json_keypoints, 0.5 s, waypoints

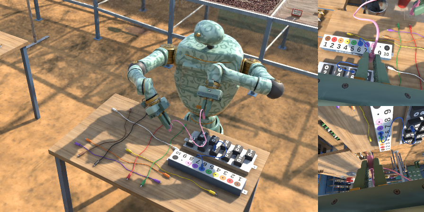R 687 -73 269, 22 63 -74, -96 27 -5, 12. L 550 65 275, 68 -7 -73, -23 -96 -13, 12. Base. Camera 1923 204 1341, -77 -20 -61, -28 96 4
{"right": {"points": [660.7, -149.2, 357.8, 702.0, -77.3, 269.7, 671.7, -68.8, 268.0]}, "left": {"points": [468.3, 73.3, 362.5, 546.7, 49.9, 273.3, 554.1, 80.3, 277.4]}, "base": [0.0, 0.0, 0.000]}

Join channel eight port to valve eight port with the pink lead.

{"right": {"points": [661.1, -149.6, 357.6, 697.0, -76.0, 269.2, 677.7, -70.7, 268.1]}, "left": {"points": [468.8, 73.0, 362.2, 548.5, 55.3, 273.8, 553.2, 74.5, 276.4]}, "base": [-32.1, -34.3, 0.113]}
